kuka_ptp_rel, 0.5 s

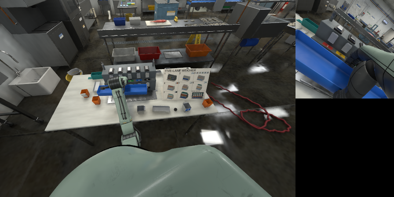R joints 20 26 111 -11 -92 11, 663 -236 199, 11 -8 -99, 81 -57 14, 80, tips 19 7 149, 27 106 150, 5 106 150, -16 107 145. Torso joints 585. Base. Head -38 52. Camera 90 -47 799, 48 -38 -79, -62 -79 0

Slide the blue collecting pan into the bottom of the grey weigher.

PTP_REL {A1 0.00, A2 0.47, A3 0.24, A4 -0.01, A5 -0.71, A6 -0.14}
GRIP(65.0)
SET_torso({t1 -44.8})
